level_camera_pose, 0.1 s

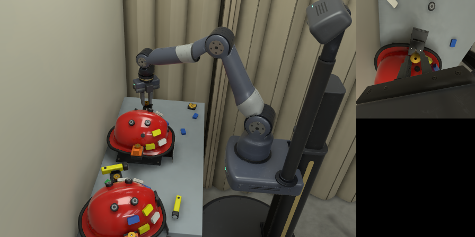R -101 938 1333, 0 100 0, 90 0 44, 24. Base. Camera 1125, 3 61 79, 100 -5 0
R475734583500600500590500544024 B500500500

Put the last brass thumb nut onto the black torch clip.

R475735584500600500590500544001
